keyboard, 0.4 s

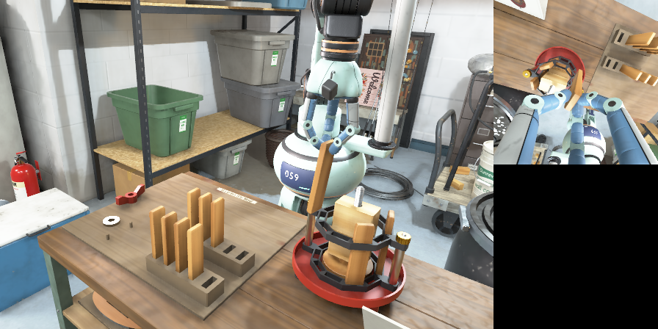R 153 219 617, 0 100 1, -67 0 74, 7, tips 0 -16 147, 6 7 144, -6 7 145. Base. Camera 549, 2 39 92, 100 -4 0

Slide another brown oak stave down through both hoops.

> d86 r30 s36 i2 e6 j2 x7
